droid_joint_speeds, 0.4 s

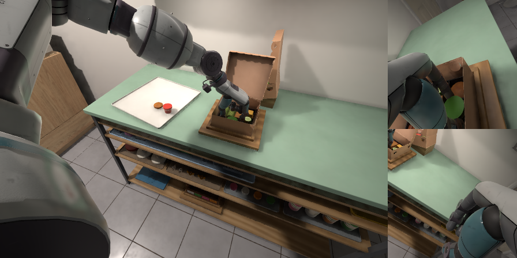R joints 149 81 -97 141 -96 70 -138, 522 -250 292, 1 0 -100, 93 38 1, 22, tips 21 36 153, 30 80 154, 6 79 154. L joints -25 121 33 104 125 -26 -34, 723 323 68, 0 -1 -100, -65 76 -1, 23, tips 22 -28 153, 22 -88 155, 9 -55 80. Torso joints 365. Base. Head 44 44. Camera 217 57 538, 52 50 -69, 69 -72 0

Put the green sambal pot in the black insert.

[0.00, 0.00, 0.00, 0.00, 0.00, 0.00, 0.00, 0.81, 0.000, 0.000, 0.000, 0.000, 0.000, 0.000, 0.000, 0.000, 0.000, -0.02, 0.00, 0.01, -0.01, 0.00, 0.01, -0.01, 0.76, -0.001, 0.026, 0.003, -0.003, -0.026, 0.003, 0.000, 0.000, 0.000, 0.000, 0.000, 0.000, 0.000, 0.00, 0.00]
